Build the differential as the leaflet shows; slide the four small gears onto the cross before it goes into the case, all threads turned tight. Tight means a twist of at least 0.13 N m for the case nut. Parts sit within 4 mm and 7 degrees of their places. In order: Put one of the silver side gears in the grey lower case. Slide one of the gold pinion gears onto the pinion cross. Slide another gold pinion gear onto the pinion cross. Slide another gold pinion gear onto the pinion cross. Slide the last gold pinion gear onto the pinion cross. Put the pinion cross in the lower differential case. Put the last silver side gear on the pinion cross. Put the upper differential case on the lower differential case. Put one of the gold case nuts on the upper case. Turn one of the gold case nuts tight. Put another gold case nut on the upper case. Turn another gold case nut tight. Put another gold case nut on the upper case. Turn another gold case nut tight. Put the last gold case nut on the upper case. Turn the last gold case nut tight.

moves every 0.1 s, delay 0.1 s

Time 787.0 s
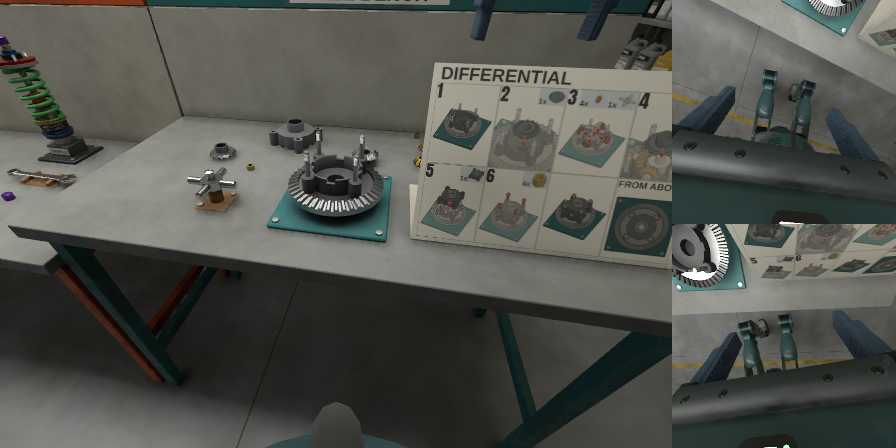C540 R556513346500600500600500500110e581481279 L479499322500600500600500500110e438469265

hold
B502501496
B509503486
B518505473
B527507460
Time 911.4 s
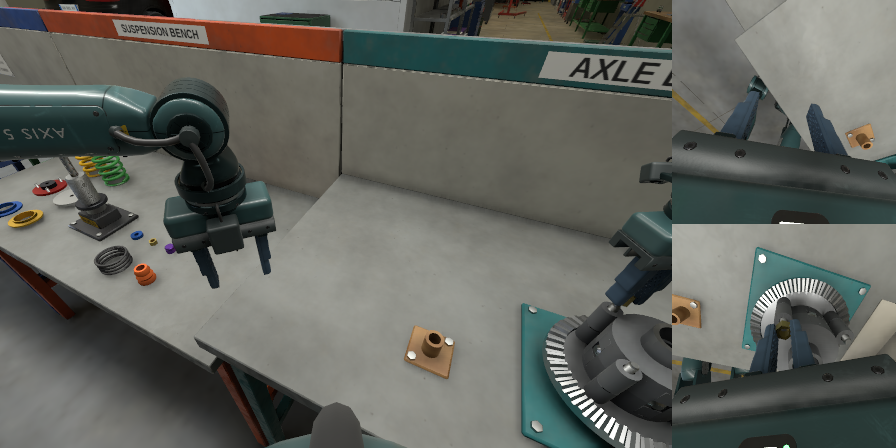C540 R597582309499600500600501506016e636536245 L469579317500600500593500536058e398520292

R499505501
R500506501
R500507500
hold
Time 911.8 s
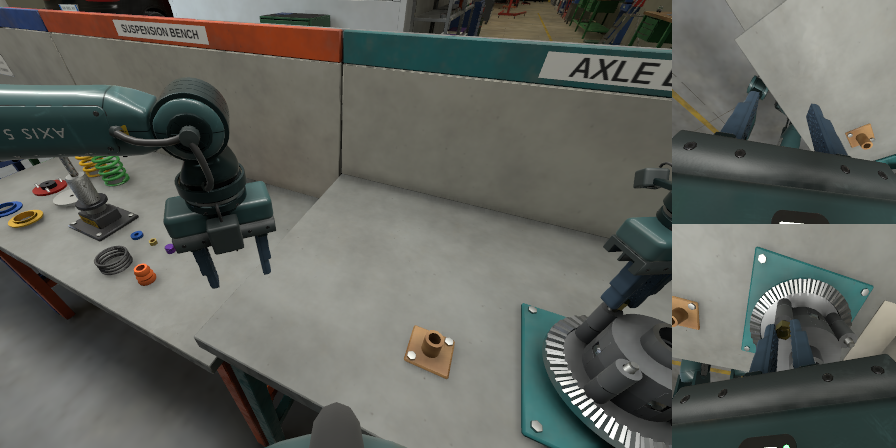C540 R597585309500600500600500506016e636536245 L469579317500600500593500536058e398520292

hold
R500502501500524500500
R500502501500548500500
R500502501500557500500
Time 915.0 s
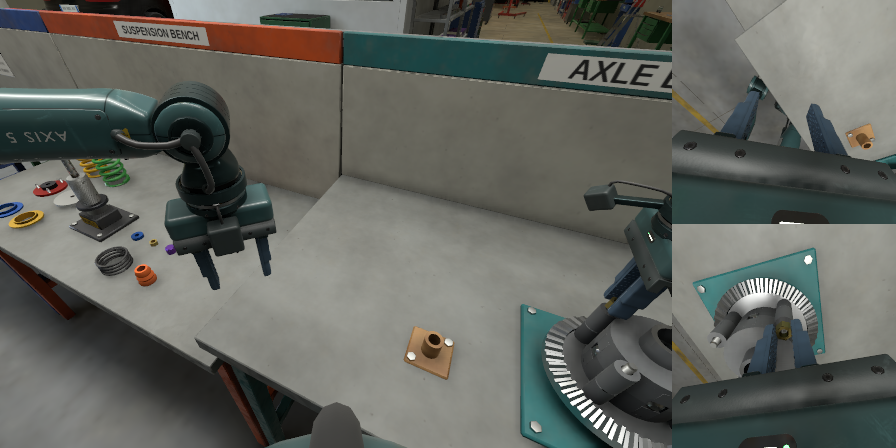C540 R597586309500600500545500590023e636536245 L469580317500600500593500536058e398520293

hold
R500499500500496500500
R500498500500476500500
R500498500500454500500
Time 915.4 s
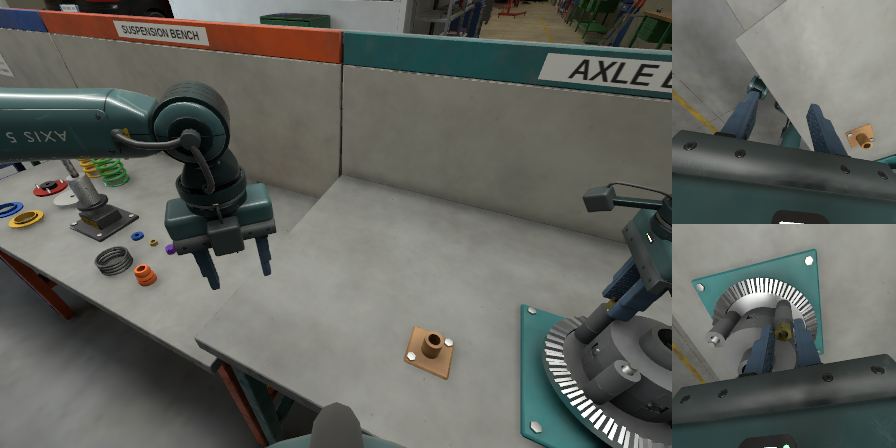C540 R597586309500600500530500595024e636536246 L469580317500600500593500536058e398520292

R500499500500445500500
R500500500500444500500
R500500500500443500500
R500500500500443500500
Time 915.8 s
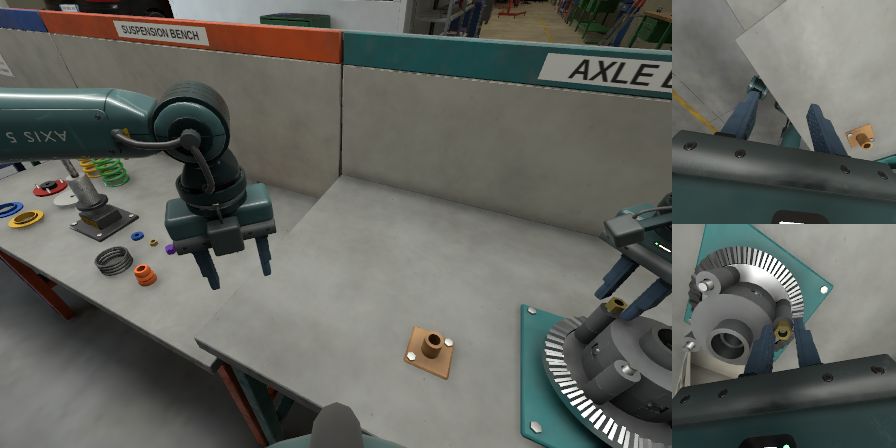C540 R597586309500600500447500585024e636537246 L469580317500600500593500536058e398520292

R500500500500444500500e500497499 Le500500499
R500500500500443500500
R500499500500443500500
R500500499500442500500
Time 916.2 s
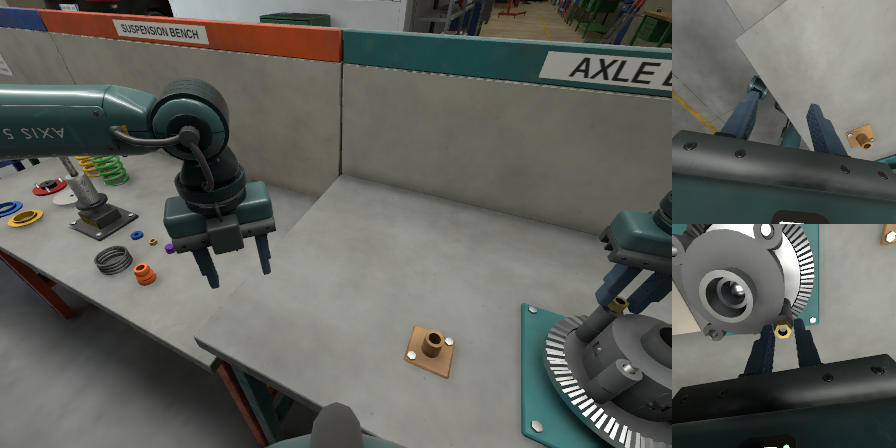C540 R597585309501600500403501525024e636535246 L469579317500600500593500536058e398519292

R500500500500443500500
R500501500500444500500
R500500501500443500500
R500500500500443500500
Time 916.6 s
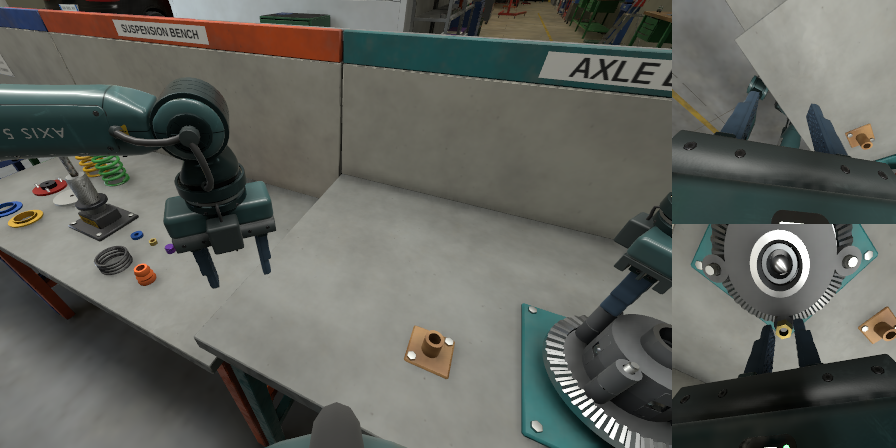C540 R597585309500600500425500433024e636536245 L469579317500600500593500536058e398519292

R500500500500443500500e499498499
R500500500500443500500
R500500500500443500500
R500500500500443500500
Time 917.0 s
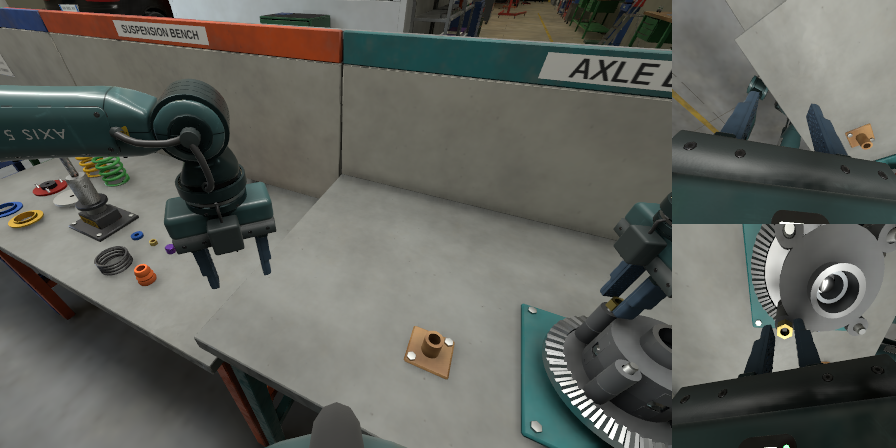C540 R597585309500600501503501400024e636536245 L469580317500600500593500536058e398520292

R500500500500443500500
R500500500500443500500
R500500500499443500500
R500500500500443500500
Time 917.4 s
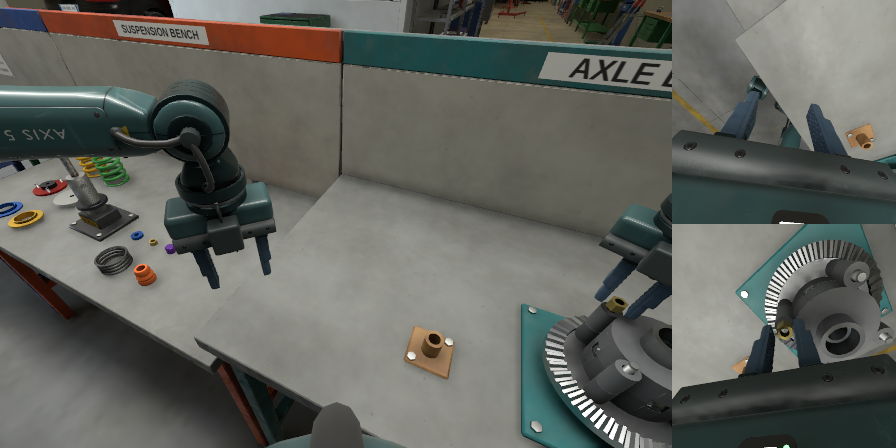C540 R597585309500600500578500438024e636537245 L469580317500600500593500536058e398520292

R500500500500443500500e499497499
R500500500500446500476
R500500500500467500500
R500501500500489500500
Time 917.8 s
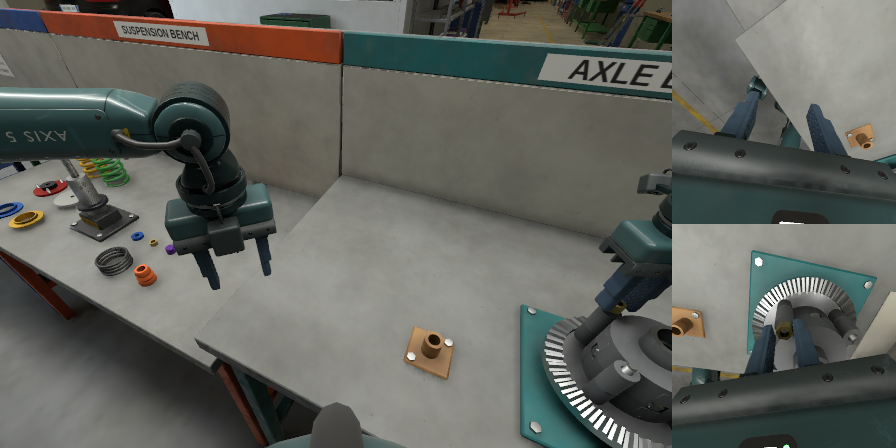C540 R597586309500600500600500505017e636536245 L469580317500600500593500536058e398520292

hold
R500500500500504500500
R500500500500524500500
R500500500500546500500
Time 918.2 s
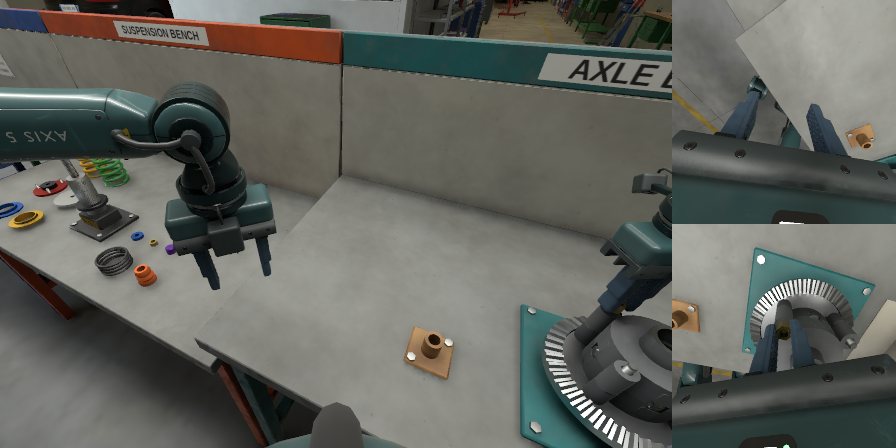C540 R597586309500600500600500491016e636537245 L469580317500600500593500536058e398520292

R499500500500555500500
R499500500500557500500
R499500500500557500500
R499500500500558500500
